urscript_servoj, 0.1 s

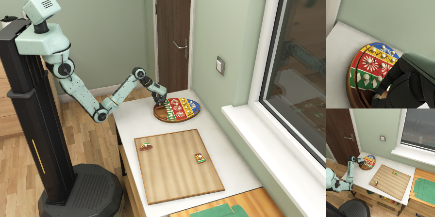R joints -42 17 109 -23 -95 32, 538 327 804, 0 0 -100, 100 2 0, 2, tips 20 40 149, 21 70 150, 8 54 76, -14 52 68. Torso joints 530. Base. Camera 762 -1345 2025, -10 79 -60, 99 11 -2
servoj([-0.7353, 0.2923, 1.9009, -0.4036, -1.6664, 0.5652])
rq_move(250)
set_thumb([0.020, 0.040, 0.149])
set_index([0.021, 0.070, 0.150])
set_middle([0.008, 0.054, 0.076])
set_ring([-0.014, 0.052, 0.068])
set_torso([0.530])
set_base([0.000, 0.000, 0.0000])

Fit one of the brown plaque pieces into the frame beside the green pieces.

servoj([-0.7340, 0.2916, 1.9024, -0.4005, -1.6650, 0.5605])
rq_move(255)
set_thumb([0.021, 0.052, 0.145])
set_index([0.023, 0.058, 0.147])
set_base([0.000, 0.000, 0.0001])
